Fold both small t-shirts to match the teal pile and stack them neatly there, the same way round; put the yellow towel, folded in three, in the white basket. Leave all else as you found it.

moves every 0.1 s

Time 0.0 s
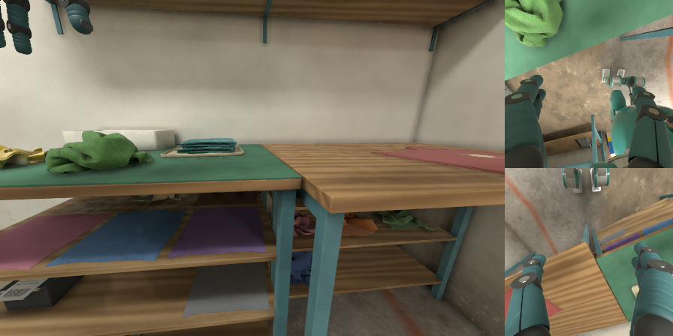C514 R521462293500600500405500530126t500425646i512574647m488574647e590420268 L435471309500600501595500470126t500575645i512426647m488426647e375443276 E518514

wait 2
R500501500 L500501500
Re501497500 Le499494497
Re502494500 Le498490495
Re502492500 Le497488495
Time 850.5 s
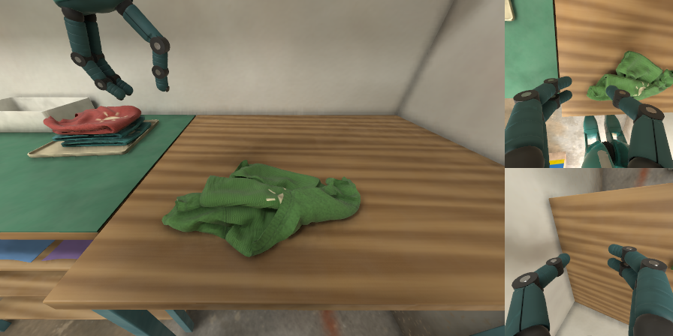C536 R604511291540591508409540502056t500463645i512536647m488536647e633447235 L454511323512599510599488499050t500534645i512467646m488467646e391453268 E500536

L466499502499500502500
L472499501500500502500e489495489
L479500500
L485500500500500501500
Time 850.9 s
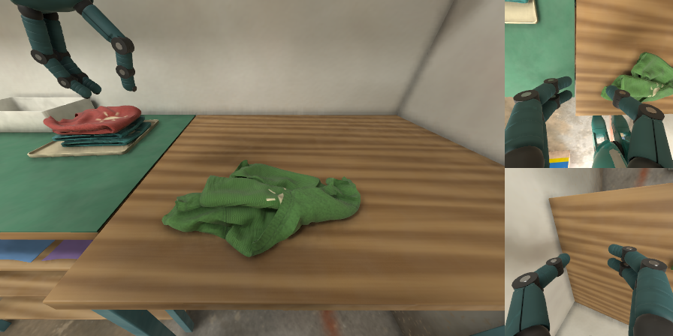C536 R604511291541591508409540502056t500463645i512536647m488536647e633447235 L442511324509599509600491499050t500534645i512467646m488467646e385452263 E500536

L492500501
hold
L500500500
hold
Rt500504500i500496500m500495500 L501500499t500496500i500504500m500504500
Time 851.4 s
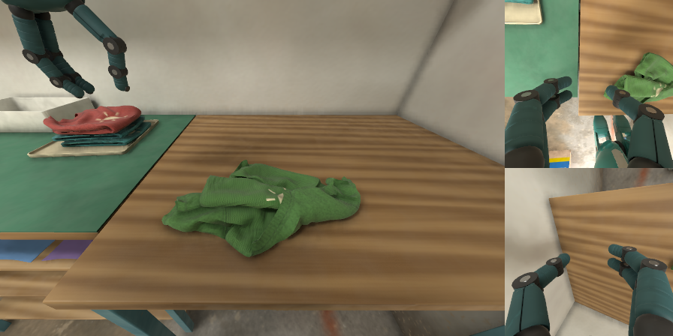C536 R604511291541591508409540502056t500463645i512536647m488536647e633447235 L439511324509599509600491499050t500534645i512467646m488467646e385452262 E500536

R496500501499498501500t500505500i500495500 L503501498499499500500t500495500i500505500
R491500502499495501500t500505500i500495500m500494500 L506502496499497500500m500505500
R486501504498492502500i500498500m500497500 L510504494499495500500t500494499i500505499m500504499
R483501505497490503500t500509498i500493499m500492498 L513505491499494500500t500499500i500501500m500502500
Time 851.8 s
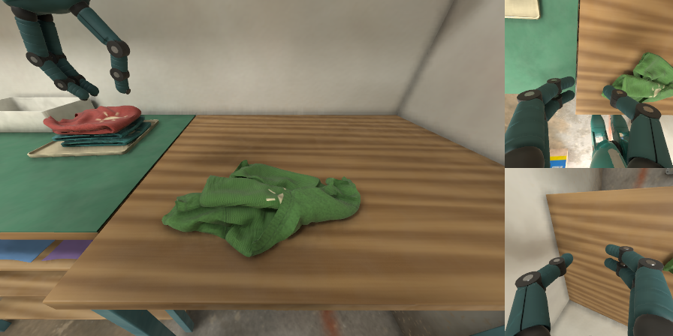C536 R601511292538592509408539495046t500468646i512532647m488531647e633447237 L442512322509599508600491504041t500529645i512472646m488472646e385452263 E500536

R478502507496488505500t500503499i500498499m500497499 L516506489499493500500t500494499i500505499m500504499
R474503507496486505500t500499500i500499500m500501500 L518507487499492500500t500501501i500499501m500500501
R473504507496485505500m500503501 L519508487499492500500
R473505507495484505500 L520509487499492500500
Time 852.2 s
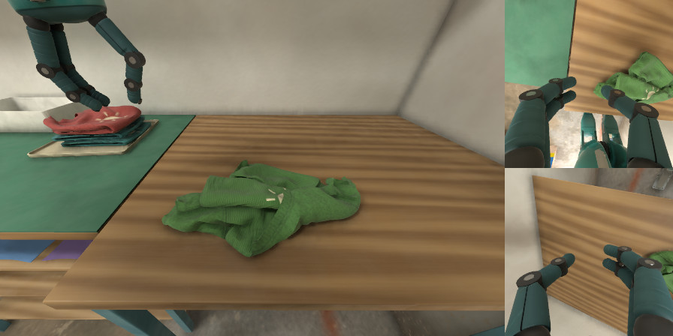C536 R590512295530595510409532475043t500470645i512530646m488529647e630449242 L449515317508599508599491515038t500528645i512473647m488473646e387452265 E500536

R473505507495484506500m500501500 L520509486499491500500i500499500
R474505507496485506500 L519509486499491500500t500501500
R473506507496485506500 L519508486498492500500
R473507507495485505500 L518509487498492500500
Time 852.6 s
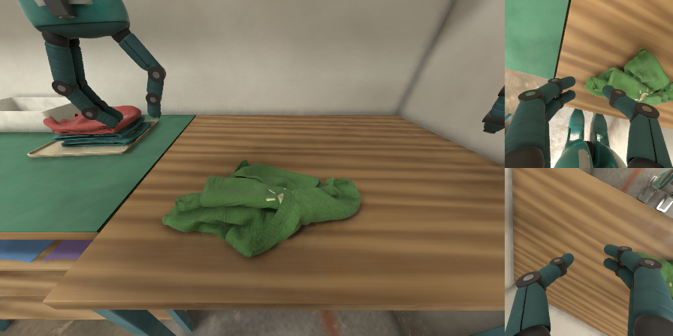C536 R578514298520598509415522452044t500469645i512530646m488530647e627451249 L458519311507600507596492527040t500529646i512472647m488472647e390454268 E500536

R474507507495485505500 L518509487499491500500
R474507506496485505500e490504516 L518510486499491500500
R474507506497485505500e490504515 L519510486498492500500e511501509
R473508506496484505500e489506516 L518510486498492500500
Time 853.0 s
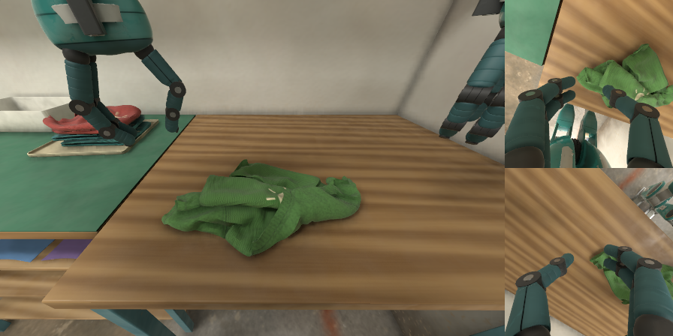C536 R567517301511599506427513433044t500469645i512530646m488530647e623453256 L465523305506600505592493540040t500529646i512472647m488472647e394455271 E500536

R473507506497484504500 L518508487500491500500
R474510505498484503500 L518512485499491500500
R474510506499484503500 L518511486499492499500
R474511506499483503500 L517511486500492499500
